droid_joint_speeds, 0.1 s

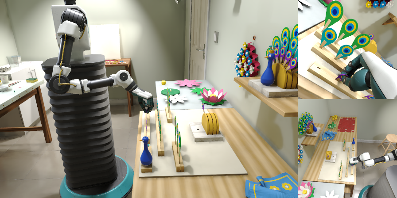R joints -24 20 118 -5 -58 26, 335 -347 863, 4 -12 -99, 97 -22 7, 0, tips 15 41 124, 24 52 126, 6 52 125, -10 40 63, -21 39 57. Torso joints 445. Base. Camera 128 -1397 1332, 19 92 -35, 97 -22 -4

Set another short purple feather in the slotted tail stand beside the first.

[-0.02, 0.18, 0.32, 0.11, -0.30, 0.09, 1.00, 0.000, 0.000, 0.000, 0.000, 0.000, 0.000, 0.000, 0.000, 0.000, 0.000, 0.000, 0.000, 0.000, 0.000, 0.000, 0.000, 0.000, 0.000, 0.00]
